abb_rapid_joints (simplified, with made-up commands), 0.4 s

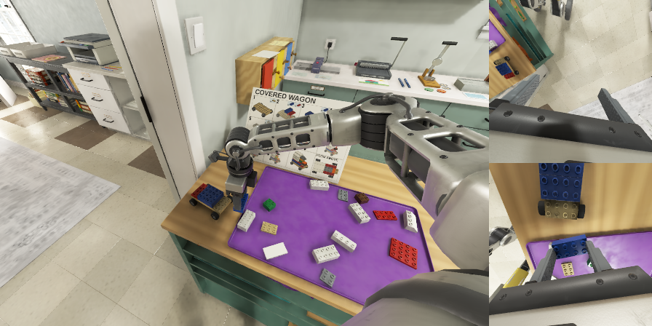R joints 79 38 -101 93 -100 73 7, 456 -172 85, -1 0 -100, 77 -64 0, 56. L joints 132 64 -102 109 -64 108 -132, 359 291 422, 0 0 -100, 0 100 0, 110. Torso joints 461. Base. Head -24 42. Camera 116 -34 561, 68 -30 -67, -41 -91 0
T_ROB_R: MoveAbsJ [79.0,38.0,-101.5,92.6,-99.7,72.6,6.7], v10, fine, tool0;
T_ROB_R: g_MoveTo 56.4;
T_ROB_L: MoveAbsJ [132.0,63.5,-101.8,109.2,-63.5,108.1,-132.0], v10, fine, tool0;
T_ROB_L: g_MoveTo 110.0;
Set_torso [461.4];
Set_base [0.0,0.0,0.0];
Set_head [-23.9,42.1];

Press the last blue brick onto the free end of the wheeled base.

T_ROB_R: MoveAbsJ [77.5,27.7,-99.2,80.7,-98.6,73.6,21.3], v150, fine, tool0;
T_ROB_R: g_MoveTo 46.3;
Set_base [0.1,0.0,0.0];
